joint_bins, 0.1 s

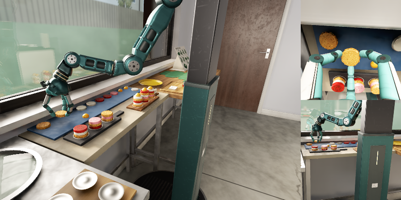R joints -43 22 80 16 -65 155, 418 355 63, 0 0 -100, -40 -92 0, 49, tips 0 -34 152, 29 17 152, -26 15 152. Torso joints 763. Base. Camera -292 851 426, 43 -83 -35, -88 -47 4

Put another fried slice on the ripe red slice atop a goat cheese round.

120 122 140 127 122 130 59 128 128 128 128 128 128 128 128 128 128 128 128 128
